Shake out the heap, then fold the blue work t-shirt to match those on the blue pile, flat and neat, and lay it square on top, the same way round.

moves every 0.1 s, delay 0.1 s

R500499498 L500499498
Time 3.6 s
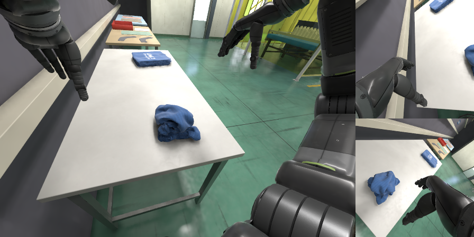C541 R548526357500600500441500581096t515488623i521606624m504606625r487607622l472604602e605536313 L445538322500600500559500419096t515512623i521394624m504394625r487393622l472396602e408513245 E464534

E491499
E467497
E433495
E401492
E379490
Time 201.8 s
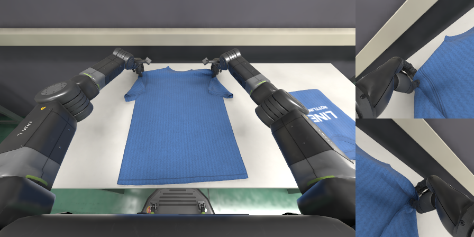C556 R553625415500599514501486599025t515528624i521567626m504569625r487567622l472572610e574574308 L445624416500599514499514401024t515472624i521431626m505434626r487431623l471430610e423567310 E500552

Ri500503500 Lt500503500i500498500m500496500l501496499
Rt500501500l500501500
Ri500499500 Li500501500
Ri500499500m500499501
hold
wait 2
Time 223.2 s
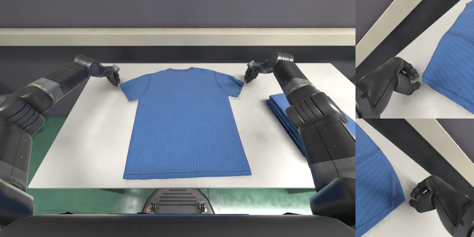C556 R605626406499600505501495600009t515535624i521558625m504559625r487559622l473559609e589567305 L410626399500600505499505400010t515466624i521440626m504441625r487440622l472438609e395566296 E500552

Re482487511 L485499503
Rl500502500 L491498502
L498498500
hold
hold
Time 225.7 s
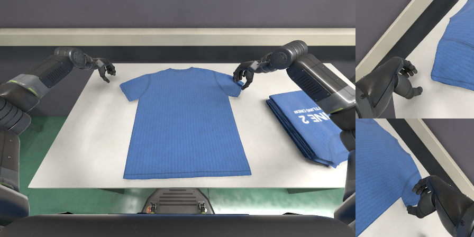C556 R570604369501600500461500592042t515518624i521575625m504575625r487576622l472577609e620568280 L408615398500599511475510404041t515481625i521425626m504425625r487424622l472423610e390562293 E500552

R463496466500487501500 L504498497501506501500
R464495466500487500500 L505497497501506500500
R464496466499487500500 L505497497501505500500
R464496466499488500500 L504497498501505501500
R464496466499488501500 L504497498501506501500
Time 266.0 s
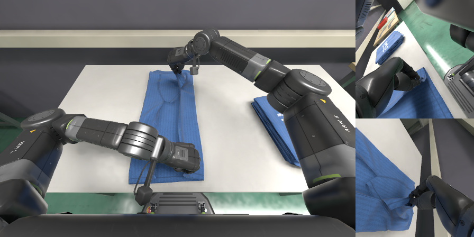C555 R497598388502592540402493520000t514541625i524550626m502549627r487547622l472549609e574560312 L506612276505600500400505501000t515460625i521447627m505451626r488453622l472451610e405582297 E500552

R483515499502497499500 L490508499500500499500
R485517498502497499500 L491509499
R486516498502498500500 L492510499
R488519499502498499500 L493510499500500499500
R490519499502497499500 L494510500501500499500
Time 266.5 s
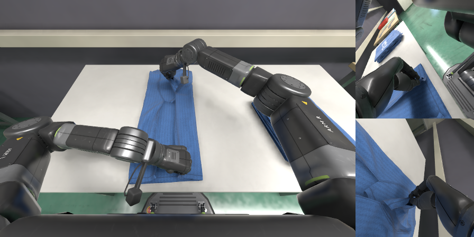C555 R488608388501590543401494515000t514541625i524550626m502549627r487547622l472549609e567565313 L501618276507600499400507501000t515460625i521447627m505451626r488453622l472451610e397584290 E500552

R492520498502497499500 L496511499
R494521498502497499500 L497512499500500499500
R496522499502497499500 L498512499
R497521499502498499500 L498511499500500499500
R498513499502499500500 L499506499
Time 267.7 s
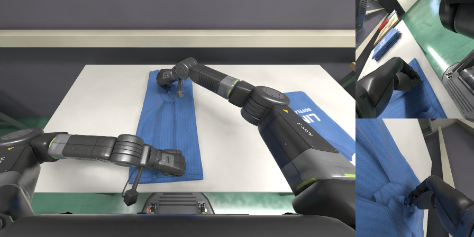C555 R484622388501588547400496509000t514541625i524550626m502549626r487547622l472549609e563572311 L499625276509600500400509501000t515460625i521447627m505451626r488453622l472451610e393586285 E500552

hold
hold
hold
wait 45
R500499500 L499500499500500502500
R499499501 L497499500500500503500
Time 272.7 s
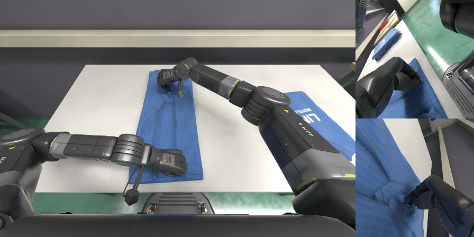C555 R484622388501588547401496509000t514541625i524550626m502549626r487547622l472549609e563572311 L499625277508600500400508501000t515460625i521447627m505451626r488453622l472451610e394586285 E500552

R498499501 L496499501500500504500
R498499500 L496499501500500504500
R498499500 L497499500500500504500
R498499500 L497499500501500504500
hold
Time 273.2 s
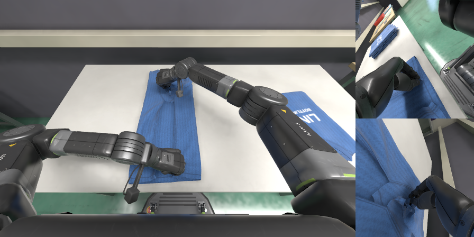C555 R483622389501588547400496509000t514541625i524550626m502549626r487547622l472549609e561572311 L496625277501600500400501501000t515460625i521447627m505451626r488453622l472451610e395584288 E500552

hold
L500499499
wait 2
Rt503520491i496489495m502494496r500501500l500501500 Lt506458476i498525488m500513493r500499500l500499500
Rt502508496i497498498m502502498r500508501l499508501 Lt503475488i499512494m499502496r499492501l498492501
Rt501491499i498512500m500513500r500514501l498520501 Lt501502498i500492500m499487499r499482501l498484501
Rt501484500i499515500m501519500r499524502l500520500 Lt500516500i500485500m499482500r500479500l500478500
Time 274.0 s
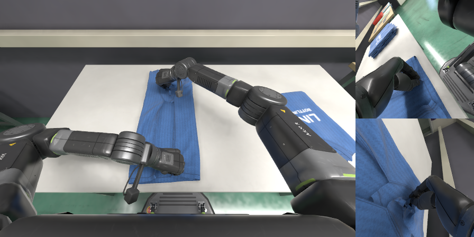C555 R482622389501588547400496509000t513540624i522550626m503552626r487552622l472554610e561572311 L496625277500600500400500501000t515459625i521445626m504448626r487448622l471446610e395584288 E500552

Rt502482500i499520498m501517499r500516500l501511499 Lt500520500i500482499m500484499l502485499
Rt500489500i500513499m501509499r501508498l502506499 Lt499515501i500489499m500490500l502494499
Rt500497500i500505500r501501498 Lt500505500i500497499l501498499
Li500501500
Lt500499500
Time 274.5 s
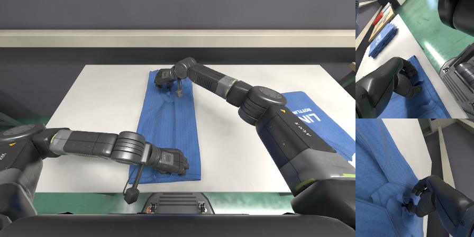C555 R482622389501588547400496509032t515524624i521570625m504570625r488570621l473572609e561572311 L496625277500600500400500501032t515477624i521429625m504430625r487430622l472428609e395584288 E500552

hold
hold
R491498503 L501495500
R481497506 L501490502
R477495506e469492503 L500486506
R478494505500500500500e471488502 L500483509
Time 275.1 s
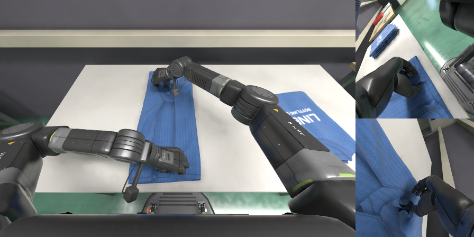C555 R476622391501588547400496509031t515524624i521570625m504570625r488571621l473572609e552571312 L496622279500600500400500501031t515476625i521430625m504430625r487430622l472428609e395582289 E500552

R479493504e471488501 L501481511
R482493503e473491499 L501480512
R490490500 L498482516
R497488497 L495486519500499500500
R501487495 L493487519e491484499
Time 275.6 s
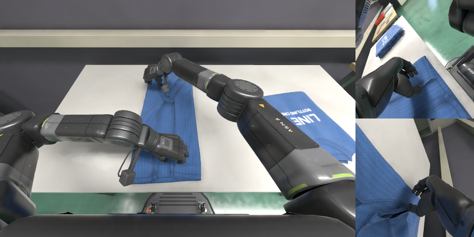C555 R468618392501588547400496509031t515524624i521570625m504570625r488571621l473572609e543566312 L495613287500600500400500500031t515476625i521430625m504430625r487430622l472428609e394575292 E500552

R501486494 L493487519500498500500e491484499
R502487494 L493488519
R502487494 L493488520500498500500
R504488494499501501500 L490489518500497500500
R508490495499503501500 L487492517500496501500
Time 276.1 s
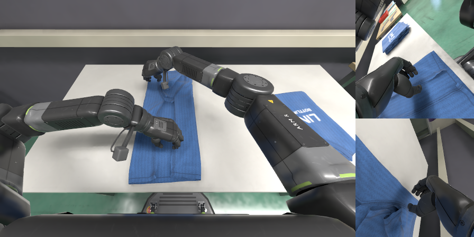C556 R469612389501588547401496510031t515524624i521570625m504570625r488571621l473572609e549563314 L490606298501600500400501497031t515476625i521430625m504430625r487430622l472428609e389568290 E500552

R511491495499504502500 L485494516500495501500
R513492495498505503500 L483495515500494500500
R514493495498505503500 L482496515500493500500
R514493495498505502500 L482496514500493500500
R514493495498506502500 L482495514500493500500
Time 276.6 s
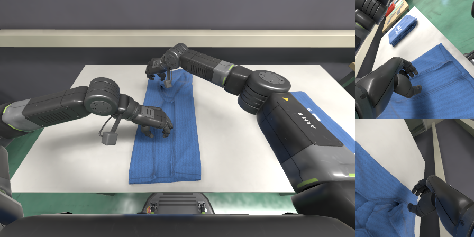C556 R475608387501590544402492519031t515524624i521570625m504570625r488571621l473572609e559561314 L480604307501600500401501485031t515476625i521430625m504430625r487430622l472428609e382565284 E500552

R514492495498506503500 L482496515500493500500
R514492495498505503500 L482496515500494501500
R514493495498505502500 L482496515500494501500
R514493495498506502500 L482495515500493500500
R514493495498506503500 L482495514501493500500
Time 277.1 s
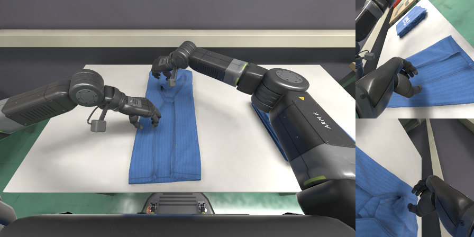C556 R483605385502591540405488530031t515524624i521570625m504570625r488571621l473572609e568560314 L470602315501600500404500473031t515476625i521430625m504430625r487430622l472428609e377562277 E500552

R513492495498505503500 L483495514501493501500
R513493495498505502500 L483496515500493501500
R514493495498505502500 L482496515500494500500
R514493495498505503500 L482496515500494500500
R514492495498506503500 L482495514500493500500
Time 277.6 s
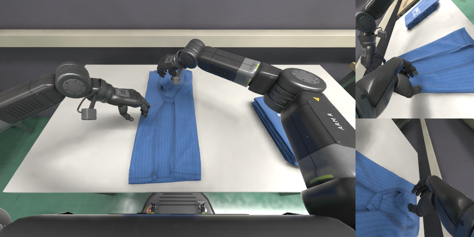C556 R489601383501593537409485539031t515524624i521570625m504570625r488571621l473572609e576559312 L459600324500600500408500461031t515476625i521430625m504430625r487430622l472428609e373560272 E500552

R514493495498506502500 L482495515500493500500
R514493495499505502500 L482495515500493500500
R513493495498505502500 L484496513500494501500
R509496497 L490497508
R503498499500501501500 L497498502501499500500
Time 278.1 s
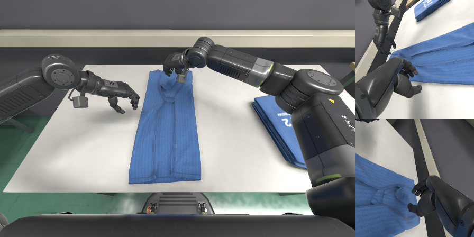C556 R496599381501594534414483548031t515524624i521570625m504570625r488571621l473572609e582558310 L450599331500600499413500451031t515476625i521430625m504430625r487430622l472428609e372559270 E500552

hold
R500499498500500500500
hold
R501498499
L502499499
hold
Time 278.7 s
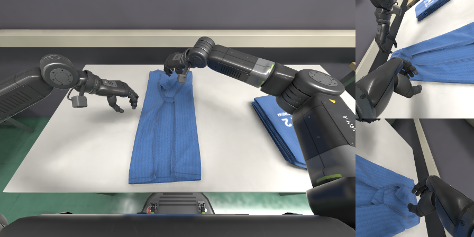C556 R496598381500594534414483548031t515524624i521570625m504570625r488571621l473572609e582558310 L450599331500600500413500451031t515476625i521430625m504430625r487430622l472428609e372559269 E500552

R501499499
hold
hold
R500507494501504501500t500506500i500495500m500495500r500495500l500495500
R500515489501507503500i500490500m500490500r500490500l500490500
R500519487501509504500t500505500i500495500m500493500r500493500l500495500
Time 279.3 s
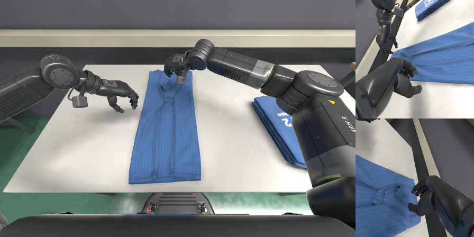C556 R495602378501594535417481552022t515528624i521565625m504565625r488566622l473567610e583561310 L451599331500600500413500451031t515476625i521430625m504430625r487430622l472428609e372559269 E500552

R500518488501509504500t500504500i500495500m500495500r500495500l500495500
R499518488502509503500t500504500i500497500
R499518489502509503500t500504500r500498500
R498519490501507503500t501508498i500496499m500497499
R499519492501506503500t500501500i500499500m500499500
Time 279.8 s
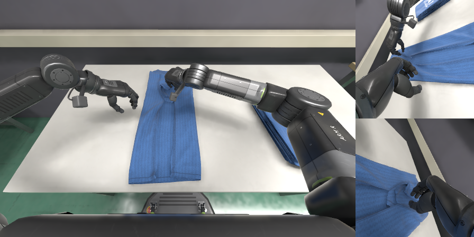C556 R495613373500593537428475564009t515535624i521559625m504559625r488560621l473562610e584572307 L451599331500600500413500451031t515476625i521430625m504430625r487430622l472428609e372559269 E500552

R499519496i500501500
R499519500
R495514506m500501500
R492507511
R489502514e483495507
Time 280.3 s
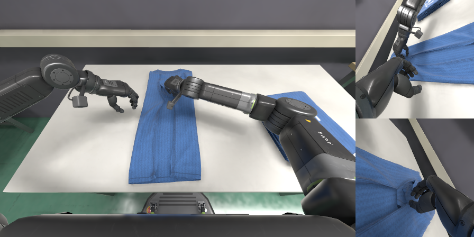C556 R492621375500593537430473566011t515534624i521560625m504560625r488560621l473562610e580578306 L450599331500600500413500451031t515476625i521430625m504430625r487430622l472428609e372559269 E500552

R488499516
R487498516
R488499516
R488498517
R488498516
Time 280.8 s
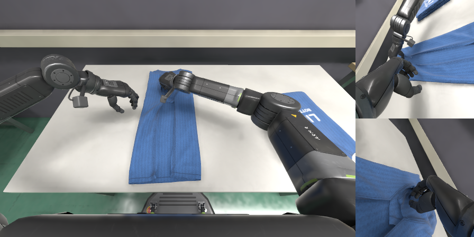C555 R485622384500593537430474566011t515534624i521560625m504560625r488560621l473562610e569575310 L451599331500600500413500451031t515476625i521430625m504430625r487430622l472428609e372559269 E500552

R487498516
R488499516
R487498516
R487498517
R488498516
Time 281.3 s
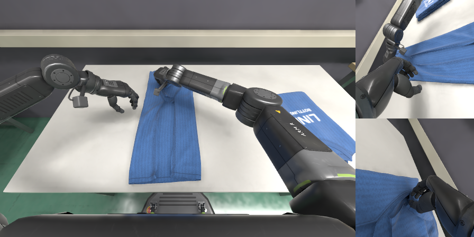C555 R477621394500593537430474566011t515534624i521560625m504560625r488560621l473562610e556573311 L451599331500600500413500451031t515476625i521430625m504430625r487430622l472428609e372559269 E500552

R488499516
R487499517
R487498517
R488497515
R490497513
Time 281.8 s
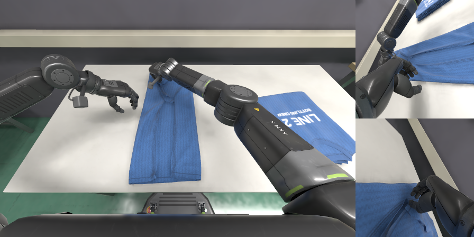C555 R470621403500593537430474566011t515534624i521560625m504560625r488560621l473562610e536569310 L451599331500600500413500451031t515476625i521430625m504430625r487430622l472428609e372559269 E500552

R494493506
R498486497
R502481494
R505481491500501500500
R509485489499502500500e528492509
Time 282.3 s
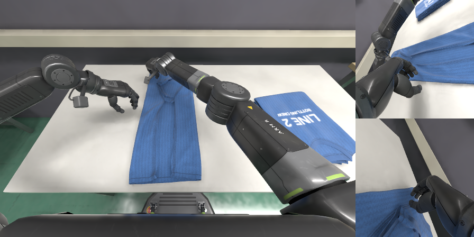C555 R468615403500593537430473567011t515534624i521560625m504560625r488560621l473562610e537566311 L451599331500600500413500451031t515476625i521430625m504430625r487430622l472428609e372559270 E500552

R514489488499502501500
R518492487499502501500
R520493487498503501500
R520493488498503501500
R519493488498502501500
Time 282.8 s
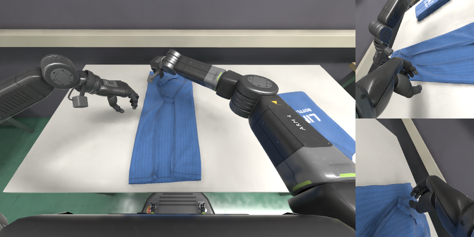C556 R477611397501593535434474570011t515534624i521560625m504560625r488560621l473562610e554564314 L451599331500600500413500451031t515476625i521430625m504430625r487430622l472428609e372559269 E500552

R519493488498502501500
R519493488499503501500
R518494488499503501500
R518494487498502501500
R519493488498502501500e521495498
